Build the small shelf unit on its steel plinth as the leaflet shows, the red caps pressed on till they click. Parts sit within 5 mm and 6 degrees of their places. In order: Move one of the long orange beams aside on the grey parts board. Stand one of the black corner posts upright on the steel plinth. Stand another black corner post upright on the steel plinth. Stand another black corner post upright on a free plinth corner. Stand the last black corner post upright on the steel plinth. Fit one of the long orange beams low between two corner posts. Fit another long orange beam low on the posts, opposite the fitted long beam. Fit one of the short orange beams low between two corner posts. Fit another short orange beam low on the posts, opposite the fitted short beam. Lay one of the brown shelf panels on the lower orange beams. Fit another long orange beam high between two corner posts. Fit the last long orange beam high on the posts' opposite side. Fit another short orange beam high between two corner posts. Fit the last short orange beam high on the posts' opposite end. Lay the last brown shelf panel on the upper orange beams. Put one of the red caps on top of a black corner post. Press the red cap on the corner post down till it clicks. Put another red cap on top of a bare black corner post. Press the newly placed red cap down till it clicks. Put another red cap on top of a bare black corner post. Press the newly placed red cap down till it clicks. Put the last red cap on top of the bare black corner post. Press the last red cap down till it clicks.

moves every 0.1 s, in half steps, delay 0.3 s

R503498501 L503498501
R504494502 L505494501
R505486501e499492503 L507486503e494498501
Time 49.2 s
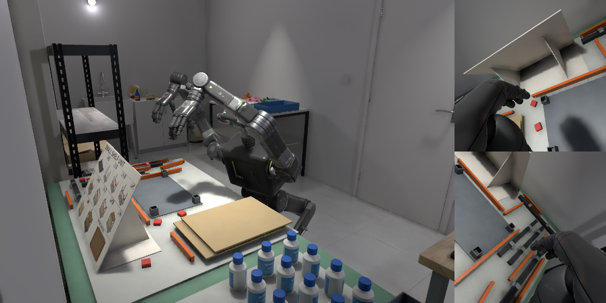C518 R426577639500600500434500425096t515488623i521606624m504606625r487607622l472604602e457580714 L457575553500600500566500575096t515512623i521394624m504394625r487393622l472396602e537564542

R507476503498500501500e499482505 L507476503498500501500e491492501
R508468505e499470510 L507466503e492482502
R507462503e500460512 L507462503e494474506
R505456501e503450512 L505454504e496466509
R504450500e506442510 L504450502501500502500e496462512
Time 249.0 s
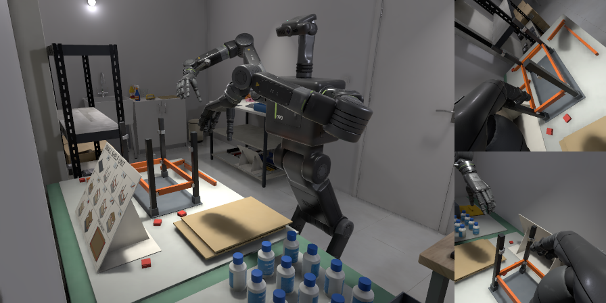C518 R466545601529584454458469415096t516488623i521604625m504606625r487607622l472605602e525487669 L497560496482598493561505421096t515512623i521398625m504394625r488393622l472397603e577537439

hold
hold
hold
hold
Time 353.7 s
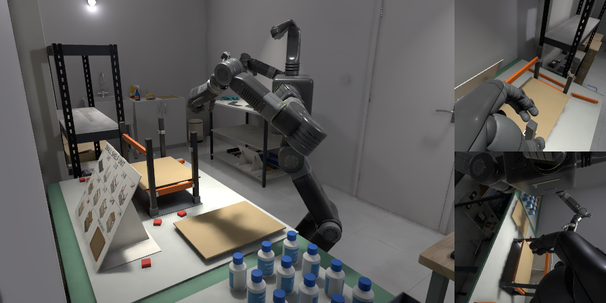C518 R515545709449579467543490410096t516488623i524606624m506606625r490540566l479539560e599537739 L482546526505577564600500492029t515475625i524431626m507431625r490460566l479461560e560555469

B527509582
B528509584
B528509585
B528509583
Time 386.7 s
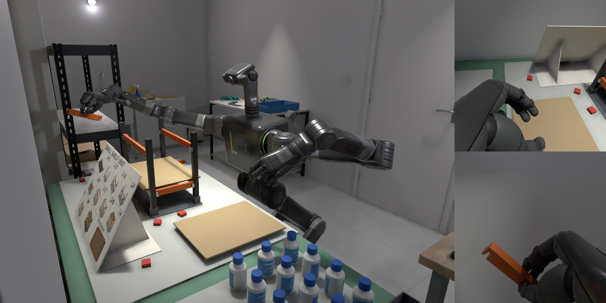C518 R346559588458569441503436423006t515534624i524555625m506555625r491540559l480537555e424576664 L527588470459577550577500563029t515475625i524431626m507431625r490460566l479461560e630580495

R597514518539474476500
R606520518533466480500
R610528520525462487500
R611532522516460492500
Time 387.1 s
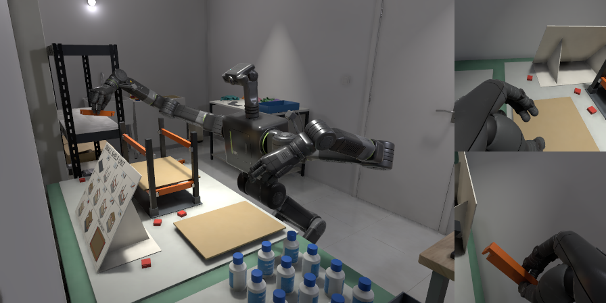C518 R360559593474590466495464407006t515534624i524555625m506555625r491540559l480537555e426566663 L527588470459577550577500563029t515475625i524431626m507431625r490460566l479461560e630580495

R608538521511458498500e522520548
R604540521507454500500
R585540517503452505500
R562538510501456509500
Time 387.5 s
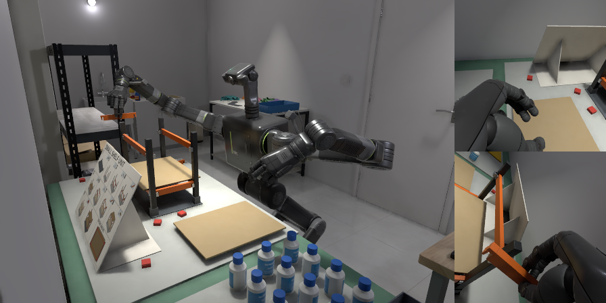C518 R379564597488597479512480403006t515534624i524555625m506555625r491540559l480537555e428568669 L527588470459576550577500563029t515475625i524431626m507431625r490460566l479461560e630580495

R537530503501464509500
R522524498501474509500
R511516498500482507500
R505512497499486505500
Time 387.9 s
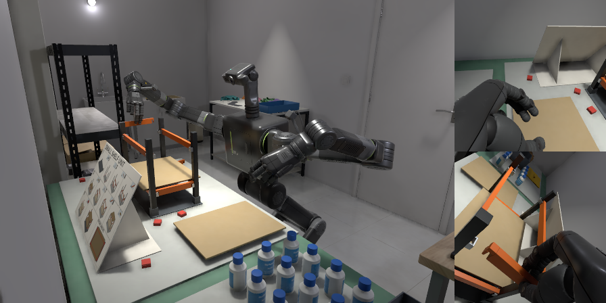C518 R400573601491598480544486411006t515535624i524555625m506555625r491540559l480537555e432572677 L527587470459577550577500563029t515475625i524431626m507431625r490460566l479461560e630580495

hold
hold
hold
hold
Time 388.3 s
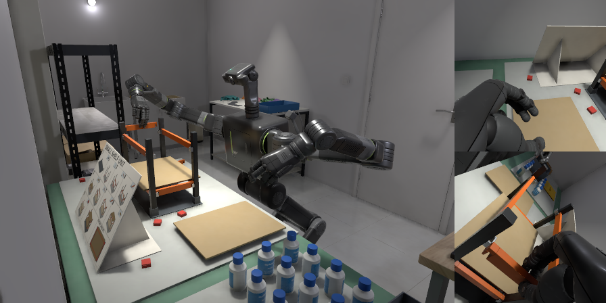C518 R403577601488597479557489419006t515535624i524555625m506555625r491540559l480537555e433574677 L527588470459577550577500563029t515475625i524431626m507431625r490460566l479461560e630580495

hold
R499500498
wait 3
R503500493500496500500
R508500486500492500500
R510500482501490502500
R509500483501490502500
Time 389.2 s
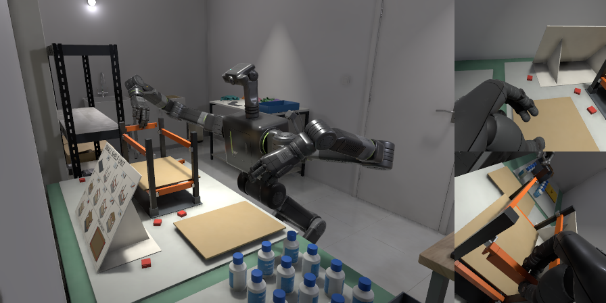C518 R403577601488597478559489420006t515535624i524555625m506555625r491540559l480537555e433574677 L527588470459577550577500563029t515475625i524431626m507431625r490460566l479461560e630580495

R505500485
R502500487
R500500488500506500500
R501498490499512498500
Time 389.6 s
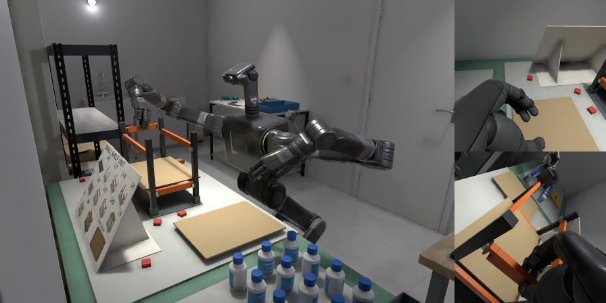C518 R405577598489597478564490424006t515535624i524555625m506555625r491540559l480537555e431573675 L527588470459577550577500563029t515475625i524431626m507431625r490460566l479461560e630580495

R504498491497516499500
R505500492498516501500
R506506494500512500500
R507510496500508500500
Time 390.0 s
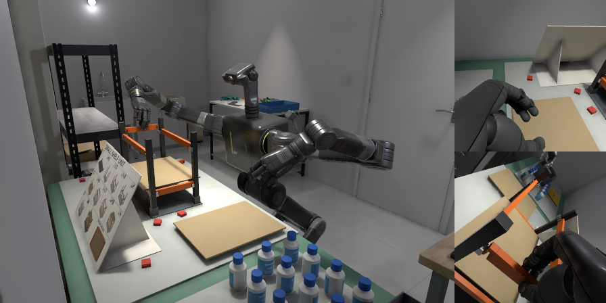C518 R405577596488597478561490422006t515535624i524555625m506555625r491540559l480537555e431573675 L527588470459577550577500563029t515475625i524431626m507431625r490460566l479461560e630580495

R503508498
hold
hold
R497500499
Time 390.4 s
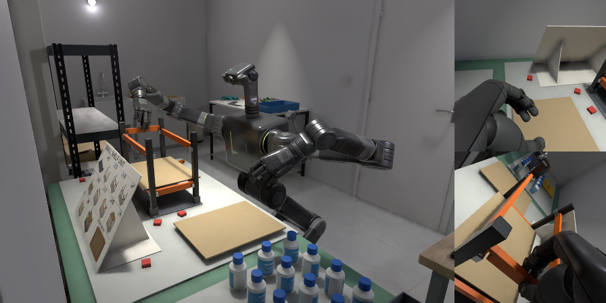C518 R407579594486597479554490416006t515535624i524555625m506555625r491540559l480537555e432574677 L527588470459577550577500563029t515475625i524431626m507431625r490460566l479461560e630580495

R497504499502498499500
R497506499
R499510498
R500510500
R498510501
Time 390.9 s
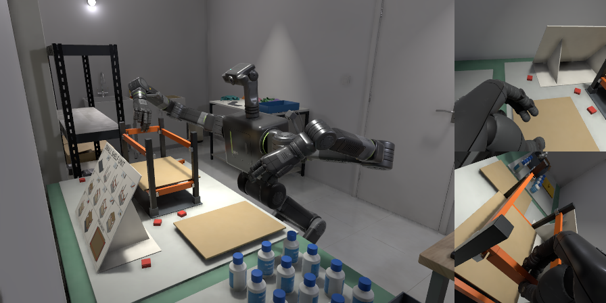C518 R407580594486597480554490417006t515535624i524555625m506555625r491540559l480537555e432574677 L527588470459577550577500563029t515475625i524431626m507431625r490460566l479461560e630580495

R498510501
R500512500
hold
hold
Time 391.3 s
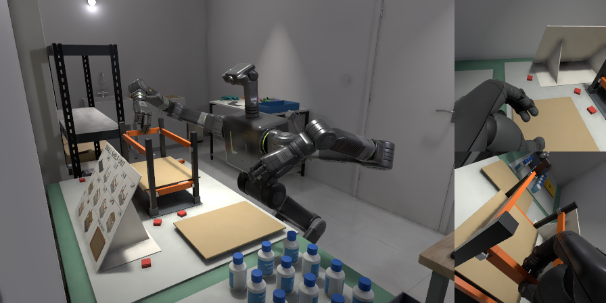C518 R407582594487597480554490417006t515535624i524555625m506555625r491540559l480537555e433575678 L527588470459577550577500563029t515475625i524431626m507431625r490460566l479461560e630580495

R497500499
hold
hold
Rt501510497i499495498m500495498l500500501
Rt500499500i500499500m500499500l500500501
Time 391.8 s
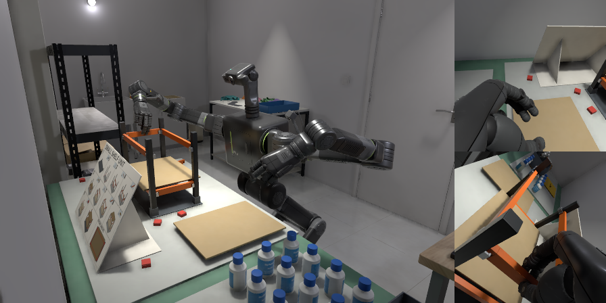C518 R407583594486597480554490417005t515535624i524555625m506555625r491540559l480537555e433575678 L527588470459577550577500563029t515475625i524431626m507431625r490460566l479461560e630580495

Ri500501500m500501500l501500500
Rt500499500i500502500m500502500l501500500
Rt500499500i500503500m500503500
Rt500498500i500503500m500503500
Rt500492500i500510500m500510500r500500502l500500501
Rt500487500i500514500m500514500r500500503l499501503
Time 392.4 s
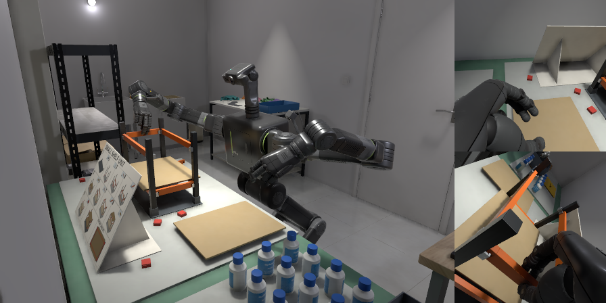C518 R407583594486597480554490417009t515532624i524557625m506557626r491540559l480537555e433575678 L527588470459577550577500563029t515475625i524431626m507431625r490460566l479461560e630580495

Ri500513500m500513500r500500503
Rt500495500l500501502
Rt500499500r499500502
Rl500501501
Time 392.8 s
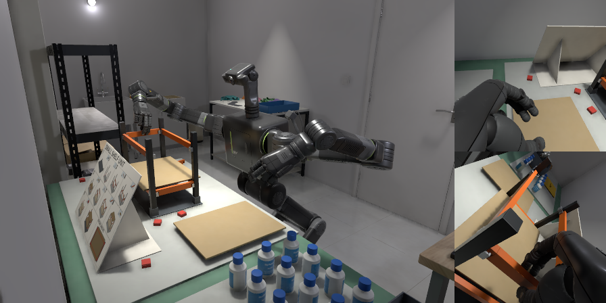C518 R407583594487597480554490417026t515525624i524566625m506566626r491540561l479538557e433575678 L527588470459577550577500563029t515475625i524431626m507431625r490460566l479461560e630580495

Rr500500502
Rr500500502
R500492500
R502478503r500501502
R503468505
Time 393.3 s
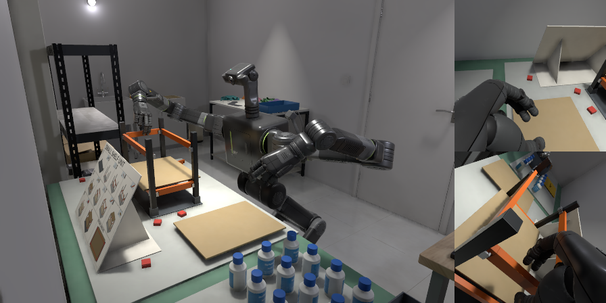C518 R407583594487597480554490417039t515520624i524574625m506574626r490540564l478539559e433575678 L527588470459577550577500563029t515475625i524431626m507431625r490460566l479461560e630580495

R504466507
R497468518496500498500
R484474540487500494500
R474488565483498491500
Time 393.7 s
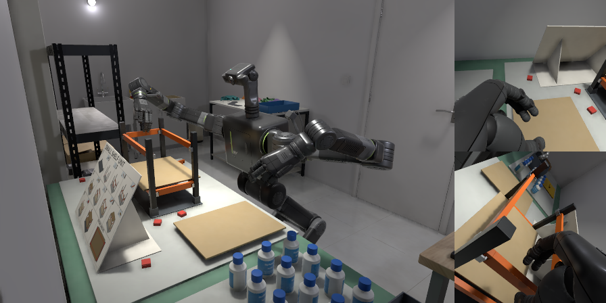C518 R407579595486597480554490417039t515520624i524574625m506574626r490540566l479539559e433574678 L527588470459577550577500563029t515475625i524431626m507431625r490460566l479461560e630580495

R469508589484496493500
R479530597487492498500
R497550593492490502500
R518564580499490505500
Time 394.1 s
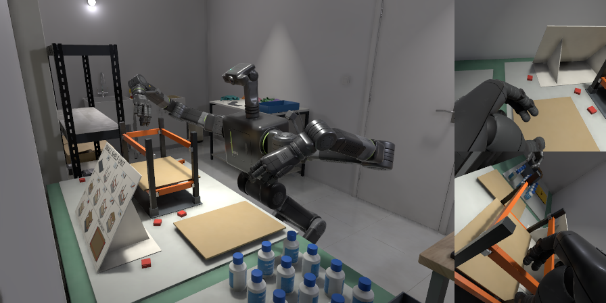C518 R405574602490596473554482418039t515520624i524574625m506574626r490540566l479539559e435575680 L527588470459576550577500563029t515475625i524431626m507431625r490460566l479461560e630580495

R533572567502490508500
R542580559504490507500
R546582554507490508500
R548582548509490507500e568516543
